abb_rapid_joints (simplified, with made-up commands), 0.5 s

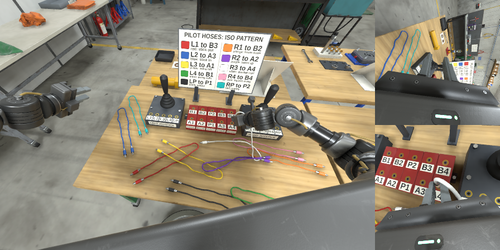R joints 27 54 -38 112 -47 -48 -86, 557 -346 101, 66 7 -75, 11 -99 0, 13. L joints 89 65 -102 116 -15 -28 -19, 635 301 304, 83 -35 -44, 20 -56 81, 27. Torso joints 804. Base. Head -10 53. Camera 124 -14 691, 59 -11 -80, -18 -98 0
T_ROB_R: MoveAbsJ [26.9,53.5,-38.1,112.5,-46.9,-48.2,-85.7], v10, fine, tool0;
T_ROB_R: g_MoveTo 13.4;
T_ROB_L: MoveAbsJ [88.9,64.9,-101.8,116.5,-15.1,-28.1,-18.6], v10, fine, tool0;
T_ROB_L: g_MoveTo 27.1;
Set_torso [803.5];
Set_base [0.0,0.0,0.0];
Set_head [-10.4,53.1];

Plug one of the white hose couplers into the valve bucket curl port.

T_ROB_R: MoveAbsJ [26.1,53.2,-38.3,111.8,-44.9,-48.3,-87.5], v10, fine, tool0;
T_ROB_R: g_MoveTo 0.1;
